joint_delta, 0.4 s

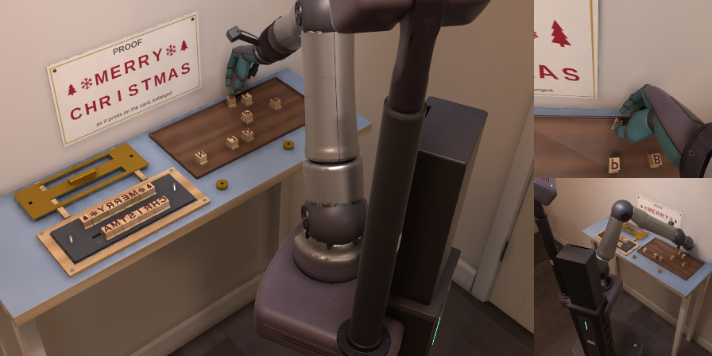R joints 53 25 -1 101 55 27 -43, 460 -369 58, 28 26 -93, 68 -73 0, 12, tips 15 28 124, 15 66 125, 6 44 74, -10 40 66, -22 39 60. Torso joints 567. Base. Camera -205 874 1013, 31 -68 -66, -90 -43 2

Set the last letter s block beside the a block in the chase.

R490501493500493490515499t500500500i500500500m500500500r500500500l500500500 B500500500
